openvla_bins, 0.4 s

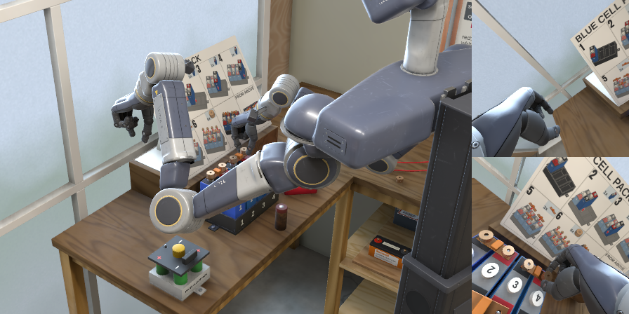R 23 -24 1835, -1 85 52, -80 -32 50, 7, tips 17 31 125, 16 61 126, 7 45 69, -10 42 61, -21 41 56. L -231 -54 1542, -1 85 52, 78 33 -52, 14, tips 15 -26 125, 15 -67 125, 6 -44 74, -10 -40 66, -22 -39 59. Base. Camera 1085, 1 -85 -52

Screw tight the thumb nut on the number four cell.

128 128 128 128 128 128 34 121 125 128 133 130 128 128 128 128 128 128 128 128 128 128 128 128 128 128 128 128 36 128 128 128 128 128 128 128 128 128 128 128 128 128 128 128 128 128 128
